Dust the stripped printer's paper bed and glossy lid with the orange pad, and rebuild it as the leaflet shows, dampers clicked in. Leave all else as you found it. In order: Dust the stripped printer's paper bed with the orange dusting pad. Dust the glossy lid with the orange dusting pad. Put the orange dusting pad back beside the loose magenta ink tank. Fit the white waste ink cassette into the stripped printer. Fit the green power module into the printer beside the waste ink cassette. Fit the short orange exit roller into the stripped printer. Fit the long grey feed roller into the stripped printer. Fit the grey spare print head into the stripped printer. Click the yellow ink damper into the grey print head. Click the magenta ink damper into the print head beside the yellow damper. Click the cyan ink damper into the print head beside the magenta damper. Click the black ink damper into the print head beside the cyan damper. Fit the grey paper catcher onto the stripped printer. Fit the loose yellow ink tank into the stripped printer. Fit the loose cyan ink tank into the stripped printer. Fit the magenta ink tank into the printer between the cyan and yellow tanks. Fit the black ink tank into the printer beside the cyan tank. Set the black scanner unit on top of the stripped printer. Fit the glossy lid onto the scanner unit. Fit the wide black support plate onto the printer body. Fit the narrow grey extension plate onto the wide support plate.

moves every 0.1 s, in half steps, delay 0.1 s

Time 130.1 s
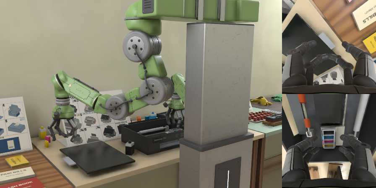C509 R550617678500600500443501582059t518463646i518537646m482536646r482463647e575578609 L415605573500600500401500511066t518541646i518459646m482495639r482505639e482562540

R530456521
R545442534
R556432543
R562428550502500500500
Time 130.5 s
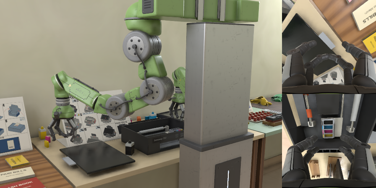C509 R558606684500600499443501582059t518463646i518537646m482536646r482463647e576571615 L415605573500600500401500511066t518541646i518459646m482495639r482505639e482562540

R562432550
R554442541
R543454532
R528468521
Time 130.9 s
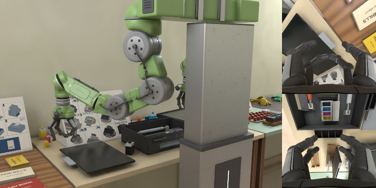C509 R569594693500600500443500582059t518463646i518537646m482536646r482463647e579559622 L415605573500600500401500511066t518541646i518459646m482495639r482505639e482562540

R517480512
R510488505
R506492503
hold
